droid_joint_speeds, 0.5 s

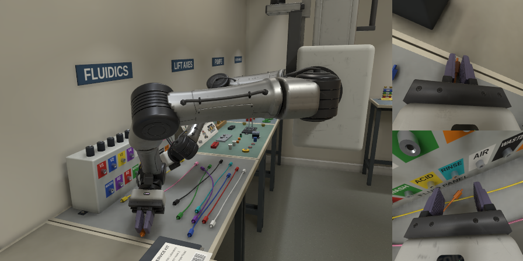R joints 87 6 -126 87 31 -75 -55, 610 -25 58, 80 -20 -57, -24 -97 0, 62. L joints 91 33 -136 96 76 -98 -7, 453 366 38, -21 79 -58, 97 26 0, 13. Torso joints 395. Base. Camera 52 976 494, 35 -90 -25, -93 -36 -2

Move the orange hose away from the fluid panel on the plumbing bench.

[-0.04, 0.05, 0.01, 0.01, -0.12, 0.11, -0.07, 0.34, -0.01, -0.01, 0.00, -0.01, 0.00, 0.01, 0.00, 1.00, 0.006, 0.000, 0.000, 0.000]
